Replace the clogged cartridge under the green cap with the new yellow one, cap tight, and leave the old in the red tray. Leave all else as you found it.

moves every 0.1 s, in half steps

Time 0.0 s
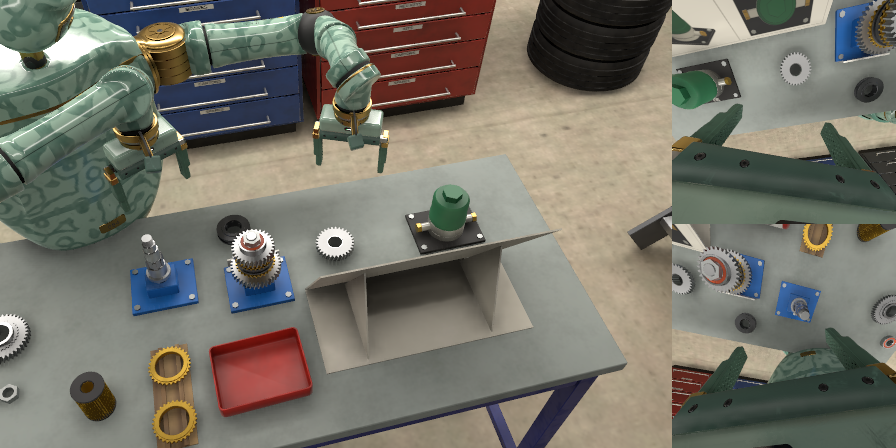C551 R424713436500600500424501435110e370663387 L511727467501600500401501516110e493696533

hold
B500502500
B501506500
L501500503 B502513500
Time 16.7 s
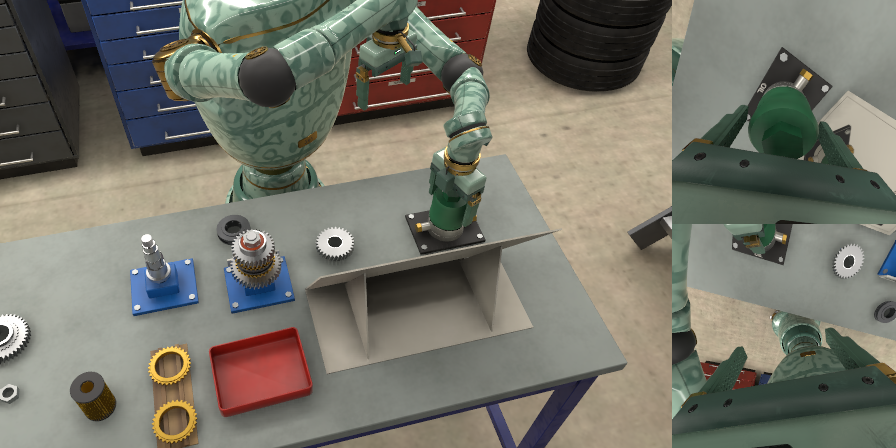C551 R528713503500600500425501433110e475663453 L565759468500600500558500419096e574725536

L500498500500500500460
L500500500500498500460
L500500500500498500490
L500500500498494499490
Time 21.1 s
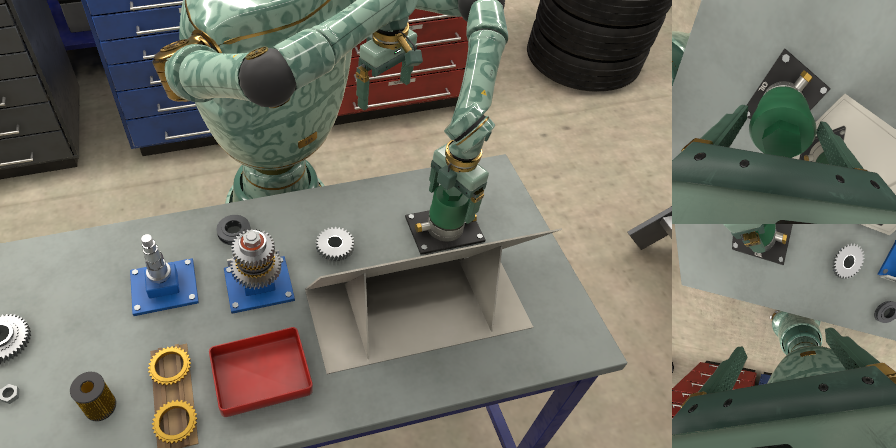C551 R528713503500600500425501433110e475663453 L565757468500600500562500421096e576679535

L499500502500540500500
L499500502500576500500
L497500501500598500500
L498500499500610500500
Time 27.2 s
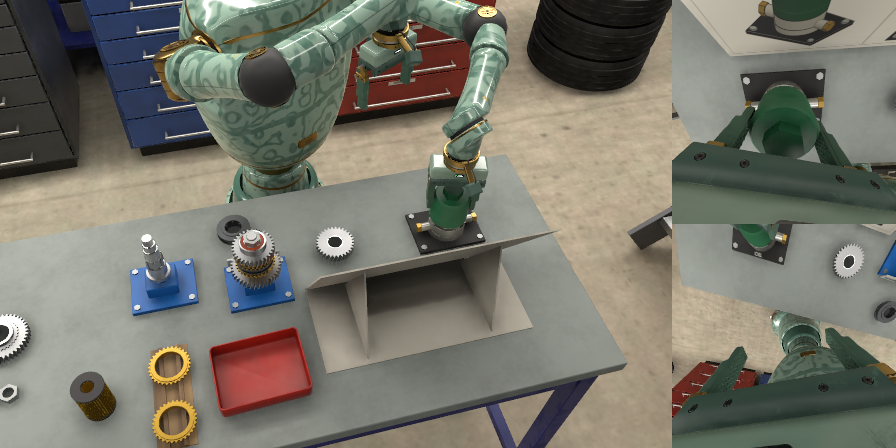C551 R528713503500600500425501434110e475663453 L565758468501600499400501494078e581696538

L500492500502394501500
L500492500502392501500
L500490500500392500500
L500490500500394500500
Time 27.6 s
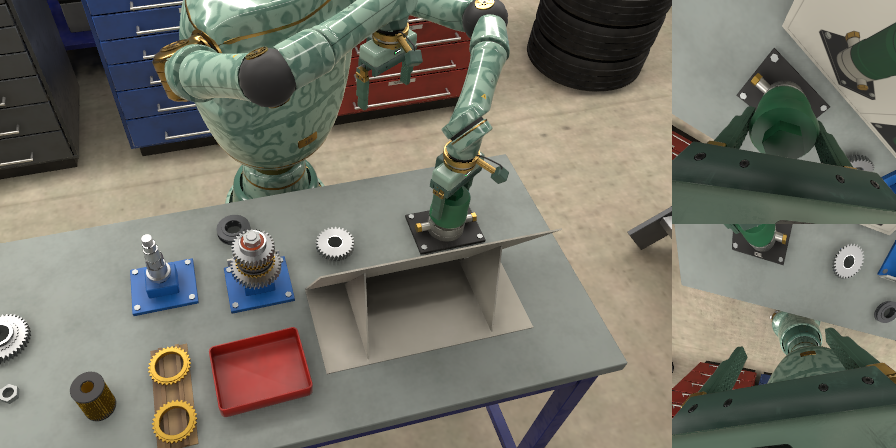C551 R528713503500600500425501434110e475663453 L565758468501600500436500423078e580690537

L500490500500394500500
L502490501500394500500
L502490501500394500500
L502490501500396500500
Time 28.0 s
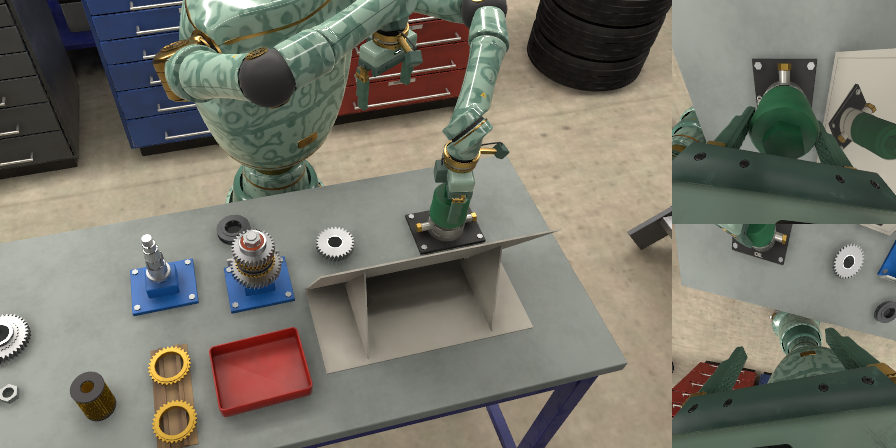C551 R528713503500600500425501434110e475663453 L565758467500600500512500401078e578684536

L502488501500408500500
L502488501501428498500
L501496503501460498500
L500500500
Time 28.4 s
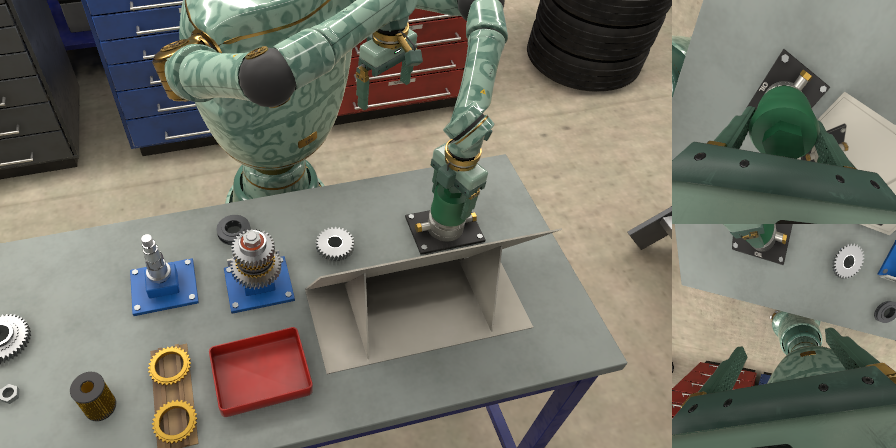C551 R528713503500600500425501433110e475663453 L565756468500600500561500421078e575679535

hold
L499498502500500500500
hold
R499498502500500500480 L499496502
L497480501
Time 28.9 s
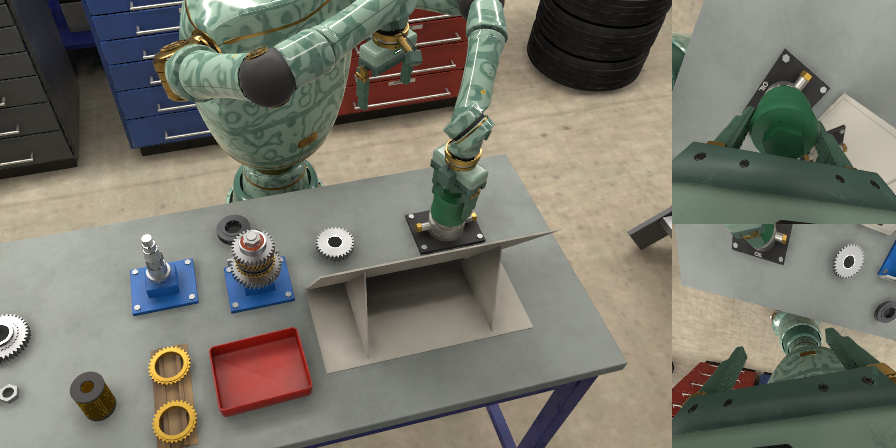C551 R528713503500600500425501434108e475663453 L565756468500600500562500421078e575679535

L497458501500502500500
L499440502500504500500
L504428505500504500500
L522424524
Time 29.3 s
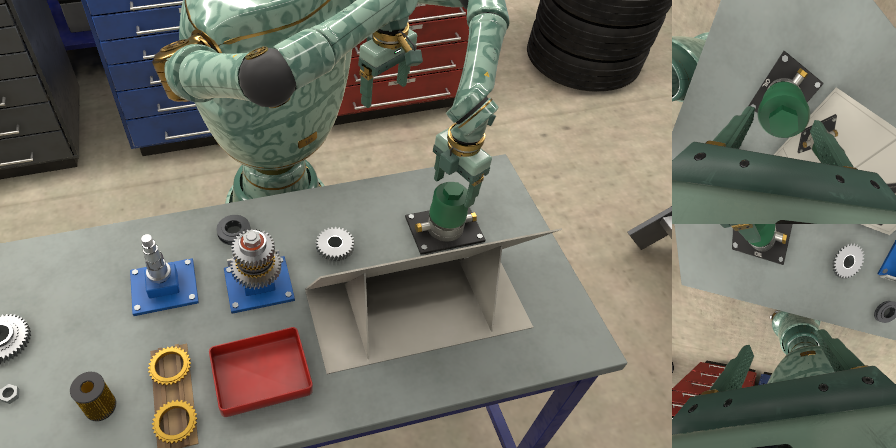C551 R528713503500600501425501434090e475663453 L565744468500600500560500420079e575673537

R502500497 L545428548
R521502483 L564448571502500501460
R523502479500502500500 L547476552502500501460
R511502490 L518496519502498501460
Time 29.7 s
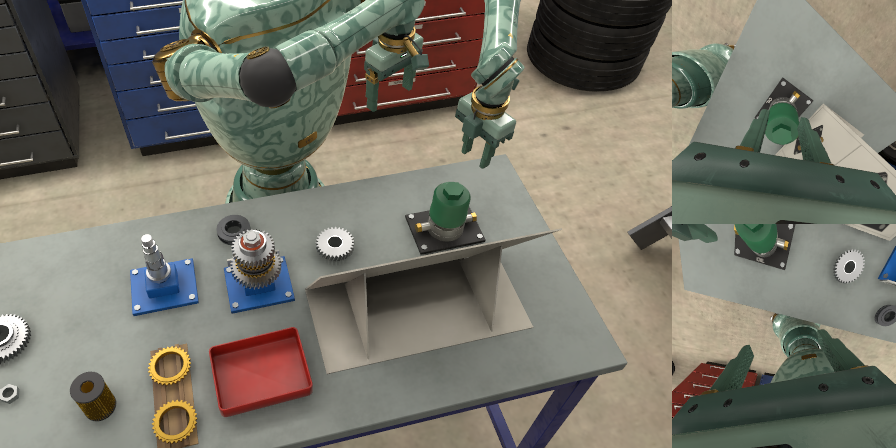C551 R532714500500600501425500434090e476664453 L576733479500600499560500420028e581667550

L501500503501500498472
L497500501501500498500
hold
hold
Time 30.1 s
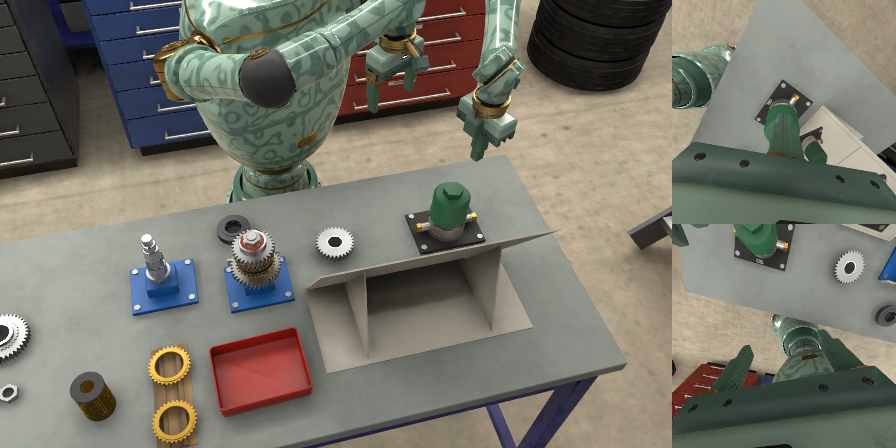C551 R531714500500600501425501434090e476664453 L576733479500600500560500420000e581667550

hold
L497498498500504500540
L485498486500524500540
L473500472500550500540
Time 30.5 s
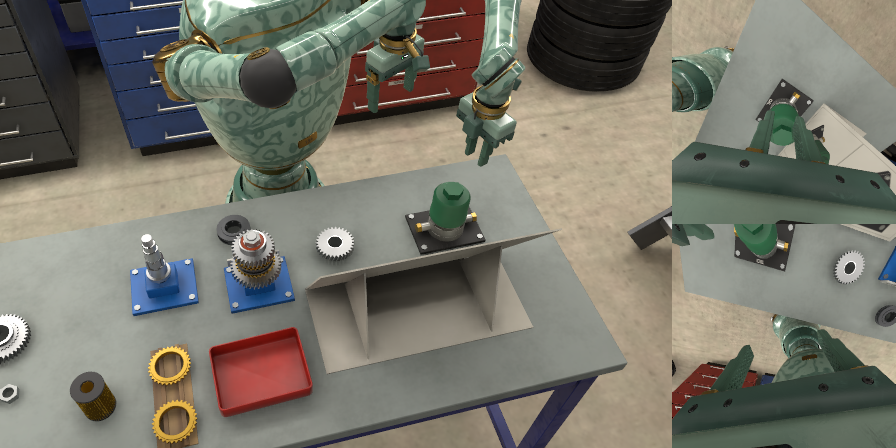C551 R532714500500600500425500434090e476664453 L575733478500600500554500416040e580667549

L463506459500574500540
L455512452500586500540
L463516461499574502529
L476516475499550502500
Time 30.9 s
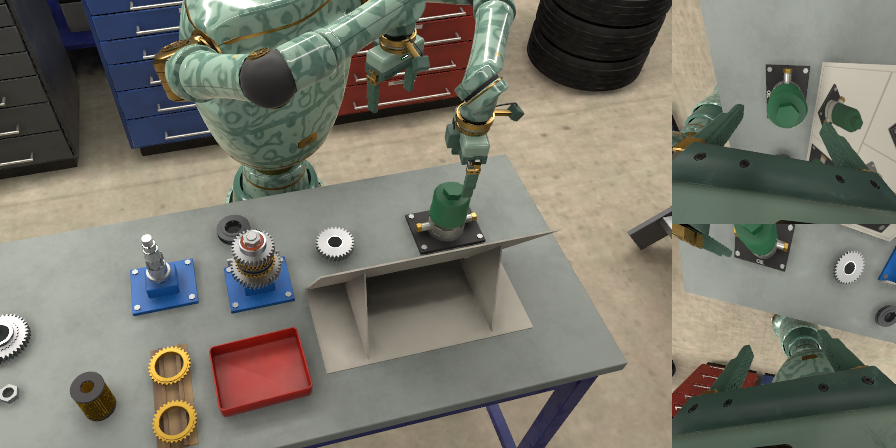C551 R531714499500600501425501434090e476664453 L567736469500600500500500400109e577674540

L488508490498526499500
hold
hold
hold
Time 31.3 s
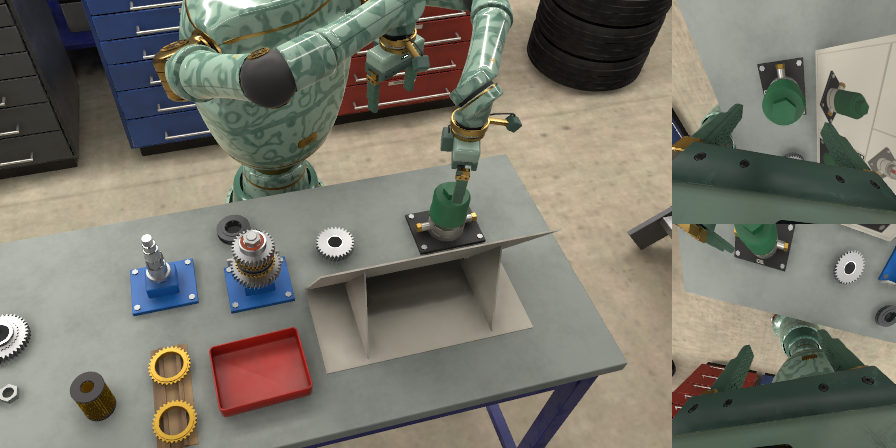C551 R532714500500600501425501434090e476664453 L565737467501600500488500401109e577676538

L500520500
L498540499
L497556501
L499562502
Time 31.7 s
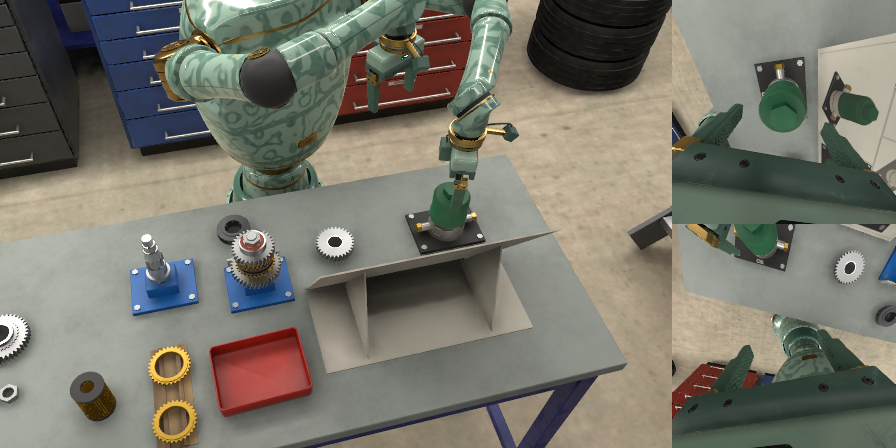C551 R532714500500600501425501434090e476664453 L565745467501600500488500401109e578680537

L499560502
L500550500
L500538500
L499526502
